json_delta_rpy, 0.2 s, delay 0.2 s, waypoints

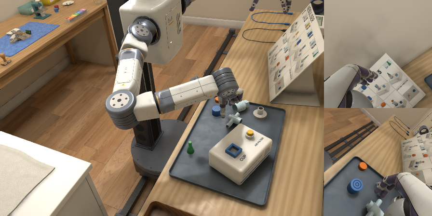R 436 -262 87, 1 0 -100, -1 100 0, 59, tips 15 10 124, 24 84 125, 6 84 125, -10 41 65, -21 39 59. L 512 -3 371, 0 0 -100, -100 0 0, 96, tips 15 12 123, 21 -106 124, 4 -106 125, -13 -107 122, -28 -104 102. Camera 616 -1060 796, -38 66 -65, 90 41 -10

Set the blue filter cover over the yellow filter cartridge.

{"right": {"position": {"x": -32.4, "y": 31.4, "z": -19.0}, "rotation": {"roll": 0.5, "pitch": -0.7, "yaw": 0.0}, "grip": 0.62, "thumb": {"thumb_x": 0.1, "thumb_y": 0.1, "thumb_z": 0.0}, "index": {"index_x": 0.0, "index_y": 0.2, "index_z": 0.0}, "middle": {"middle_x": 0.0, "middle_y": 0.2, "middle_z": -0.3}, "ring": {"ring_x": -0.1, "ring_y": 0.2, "ring_z": -0.1}, "little": {"little_x": 0.5, "little_y": 0.1, "little_z": 0.4}}, "left": {"position": {"x": 0.4, "y": -0.5, "z": -0.3}}}
